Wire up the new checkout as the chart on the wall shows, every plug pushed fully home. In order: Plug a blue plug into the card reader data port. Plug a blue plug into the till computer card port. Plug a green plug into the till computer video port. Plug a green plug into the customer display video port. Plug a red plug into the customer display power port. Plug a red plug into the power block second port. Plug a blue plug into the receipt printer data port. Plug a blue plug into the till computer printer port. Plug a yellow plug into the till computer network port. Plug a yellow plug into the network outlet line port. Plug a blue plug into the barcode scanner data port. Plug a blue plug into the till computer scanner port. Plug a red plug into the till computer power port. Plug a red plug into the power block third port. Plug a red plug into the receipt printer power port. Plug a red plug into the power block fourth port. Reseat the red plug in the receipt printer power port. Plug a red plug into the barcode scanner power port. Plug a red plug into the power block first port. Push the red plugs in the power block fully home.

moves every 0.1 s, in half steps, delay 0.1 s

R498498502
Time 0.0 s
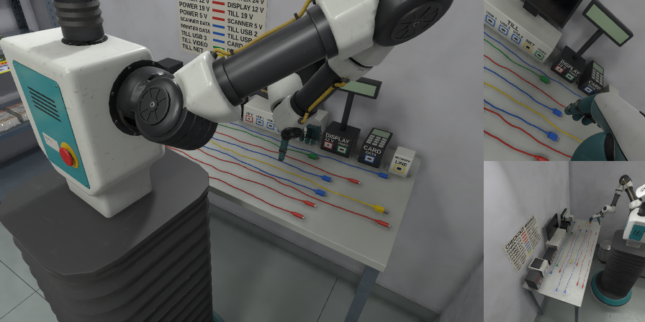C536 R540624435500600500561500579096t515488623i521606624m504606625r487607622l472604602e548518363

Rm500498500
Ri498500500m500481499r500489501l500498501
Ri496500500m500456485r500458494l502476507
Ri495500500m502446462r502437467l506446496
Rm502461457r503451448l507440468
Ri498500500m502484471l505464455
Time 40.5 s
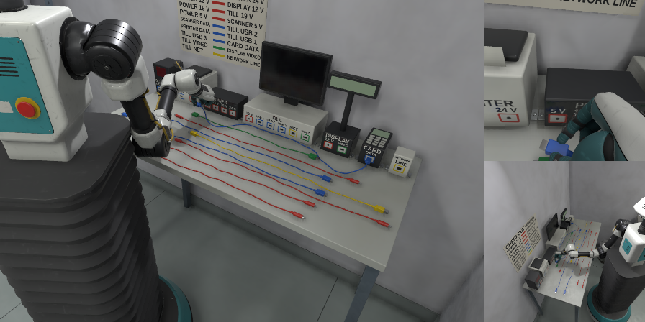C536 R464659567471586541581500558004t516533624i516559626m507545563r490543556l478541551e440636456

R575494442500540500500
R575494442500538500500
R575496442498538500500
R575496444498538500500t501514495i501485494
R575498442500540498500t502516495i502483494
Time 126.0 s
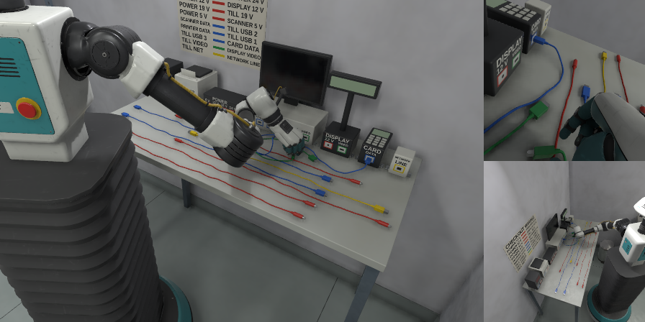C536 R552666493514596524581503441014t514527624i515567626m506544574r490541565l479539559e503608419

R508498512496464509500
R508500512496462509500
R508500512494464509500
R506508509497472508500
R503514507497484506500
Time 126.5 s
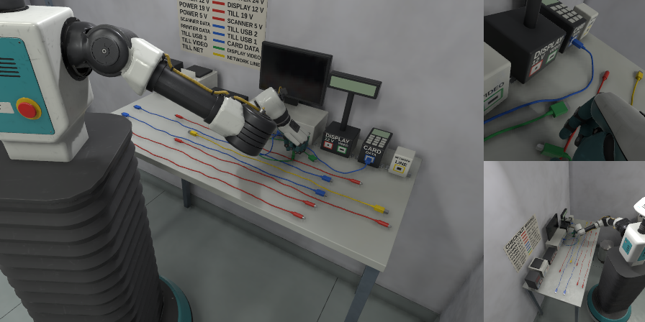C536 R554666496500598522594508466014t514527624i515567625m506544574r490541565l479539559e508600416

R500518502500492502500
R498518502
R498512500
hold
R498498500
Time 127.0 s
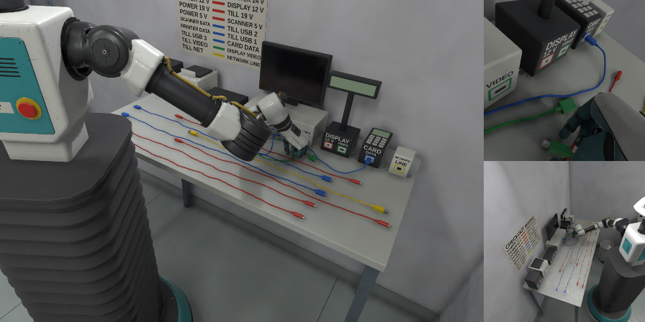C536 R554671496497598522595509472014t514527624i515567626m506544574r490541565l479539559e506603417

Rt501502500i500497500
Rt501504500i500496500
Ri500496500
Rt500503500i500496500
Rt500503500i501496500
Ri501495500
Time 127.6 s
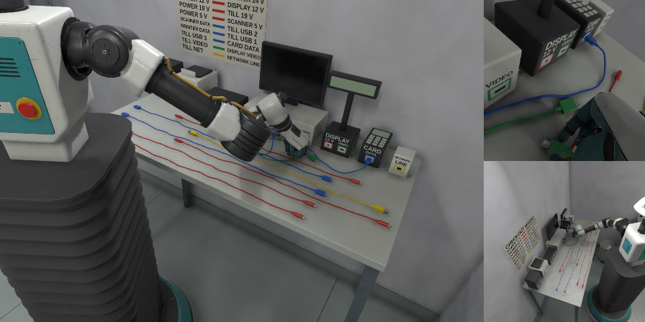C536 R554671496497598522595509471006t515531624i516561626m506544574r490541565l479539559e506604417

Rt500503500i501495500
Ri500495500
Rt500503501i500495500
Rt500502500i500496499
Rt501511496i502488495m500500498r500500498l500500499
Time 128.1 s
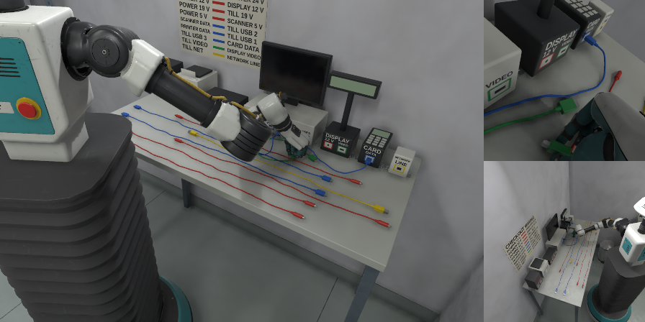C536 R554671496497598522595509471002t515533625i516556626m506544574r490541565l479539559e506604417

Rt502519492i504481491m500500497r500500497l500500497
Rt502522491i504479490m500500497
Ri501478490m500500497r500500497l501501498
Rt504520493m500500497r500500497l501501498
R498486500t506520492m500500497l501501498
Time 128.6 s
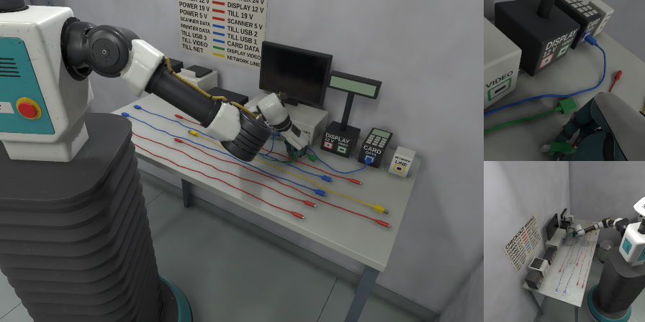C536 R554671496497598522595509471000t513536623i517555625m506544570r490541562l479540556e506604417

R498474500m500500497r500500497l500500498
R498466502
R496466501t506521492m500500497r499501497l500500498
R485474505498502510500
R468484511496504524500m500500497l500501498
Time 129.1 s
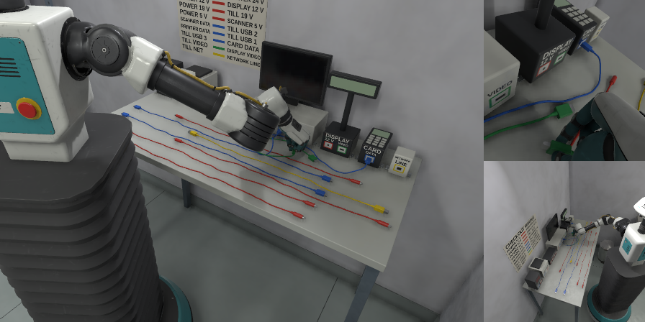C536 R553665496496598522595511471000t515535624i517555626m506544565r490541557l479541552e511594417

R454490516494504532500
R450488520494502533500m500501498r500501499l500501499
R444484520494498533500
R439480522494496535500
R437476521496494536500
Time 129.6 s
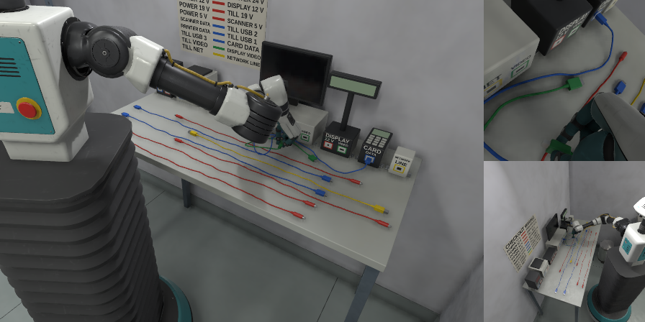C536 R539662501468593517588536469000t516535624i517555626m506545563r490542556l478542551e511594422

R435474521496492536500
R433468521496490536500
R431464520498488536500t502521492i504477489r500501500
R436462517498486532500
R443462514499486530500
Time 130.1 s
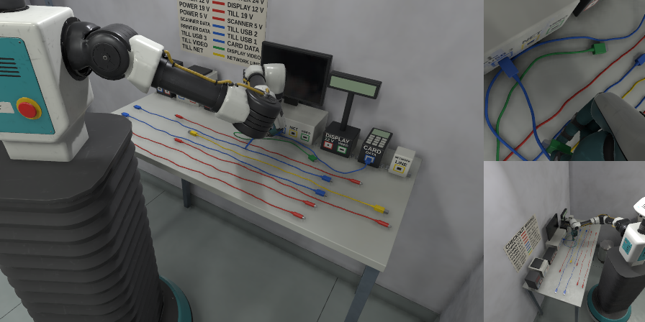C536 R524655506442581512577559474000t515535624i516555625m506545563r490543556l478542551e511594426

R439458514500484533500
R434450515500480535500
R437446513500478533500
R441448510501480529500
R446448505503480527500
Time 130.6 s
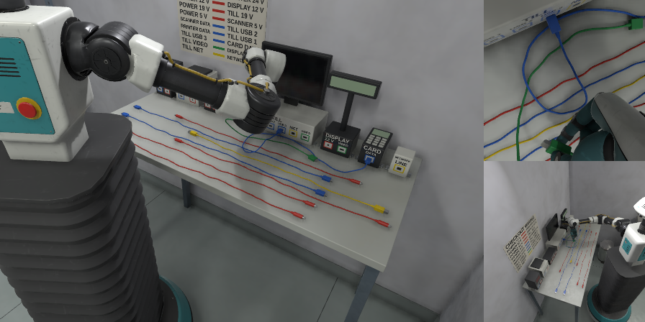C536 R508644509421562500561578486000t515535624i516555625m506545563r490543556l478542551e511593431

R451450501504480525500
R467464502503486519500
R484482501
hold
hold
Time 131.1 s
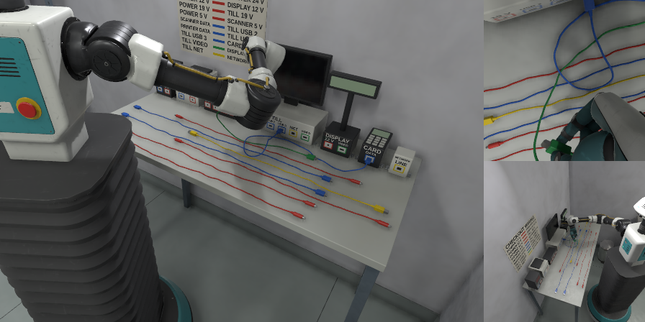C536 R499635510413549492550587494000t515535624i516555625m506545563r490543556l478542551e512592434

hold
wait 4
R480476498500490510500
R462454497503482519500
R454440498506476523500
R458442497506476523500
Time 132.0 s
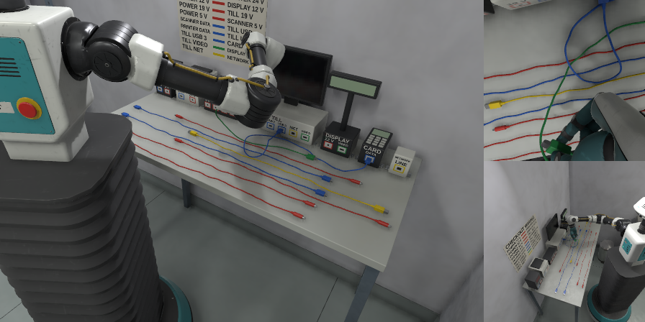C536 R494629509410542486543590498000t515535624i516555625m506545563r490543556l478542551e512592435

R472462497503484517500
hold
hold
R498496500
hold
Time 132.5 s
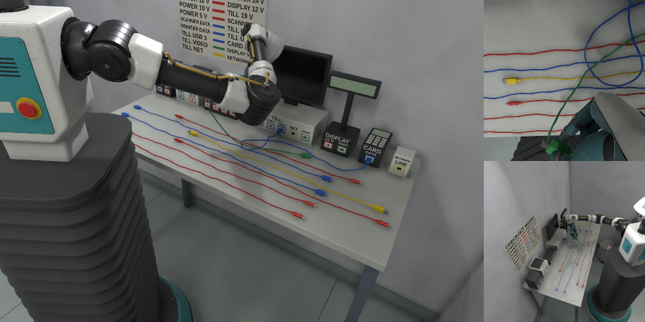C536 R490623509408534478534594504000t515535624i516555625m506545563r490543556l478542551e512591437

hold
hold
R492508513510494490500
R485518528520488479500
R482522535525484474500
R482520535523484472500
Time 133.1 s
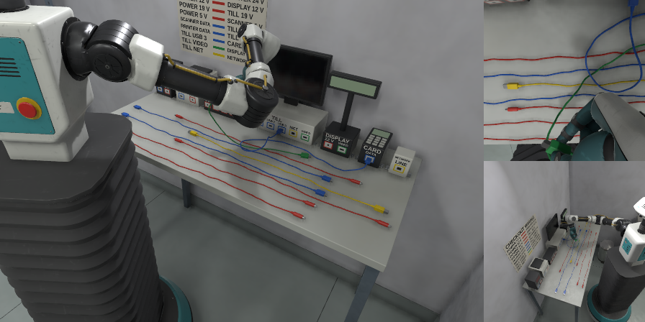C536 R489625511412541477540591511000t515535624i516555625m506545563r490543556l478542551e510594439

R482522535523484472500
R482522535525484472500
R482522533525484474500
R482522533525484474500
R480522533523486474500
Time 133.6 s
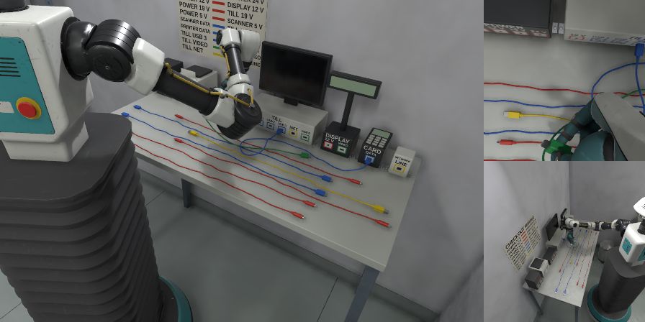C536 R486633521430568477558572539000t515535624i516555625m506545563r490543556l478542551e498611446

R480524533523486472500
R480524533525484472500
R482524533525484472500
R482524531525484474500
R480526533525484474500
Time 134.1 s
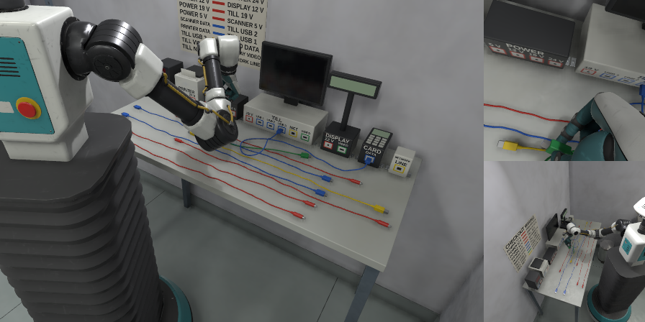C536 R483640530449585484565550558000t515535624i516555625m506545563r490543556l478542551e485622449

R480528535525484474500
R481532537525486474500
R481536541525486474500
R480540543527484476500
R482544546526484478500
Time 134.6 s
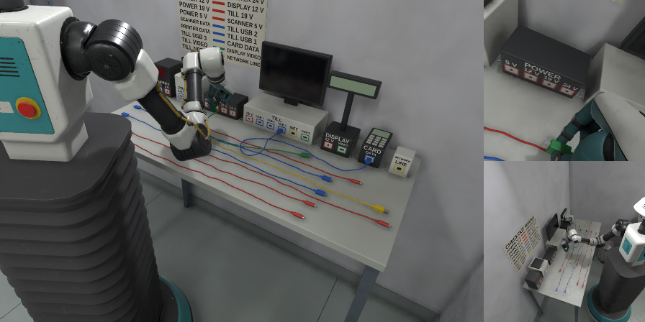C536 R479648540471596498564521574000t515535624i516555625m506545563r490543556l478542551e467632450

R484546544525486482500
R484546546525488482500
R484544544525488482500
R484538536527490483500
R487530526527494484500
